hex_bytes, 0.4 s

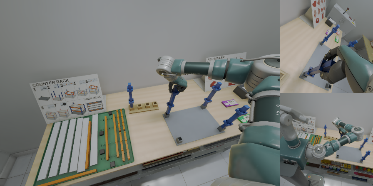R 210 467 468, -1 100 2, 97 1 23, 32, tips 15 22 124, 24 69 126, 5 69 125, -10 42 56, -22 42 51. Base. Head -15 46. Camera 1606, 0 72 69, 100 0 0

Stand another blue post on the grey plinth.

7F17E485A800800800D24800800800800800800800800800800800800800800800800800800800800
